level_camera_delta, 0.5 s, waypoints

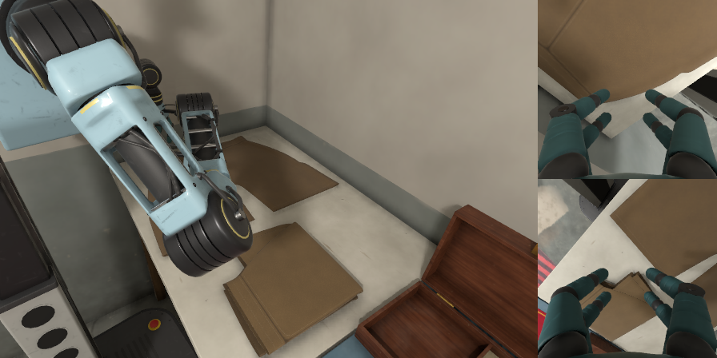R -136 483 605, 0 100 0, 15 0 99, 48, tips 19 -32 131, 19 32 131, -19 32 131, -19 -31 131. L -327 510 906, 0 100 0, -15 0 -99, 45, tips 19 31 131, 19 -31 131, -19 -31 131, -19 31 131. Base. Camera 669, 2 57 82, 100 -4 0

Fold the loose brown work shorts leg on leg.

R418572513500572500501t500500500i500500500m500500500r500500500 L475550567501571500503t500501500i500498500m500498500r500502500 B500500500
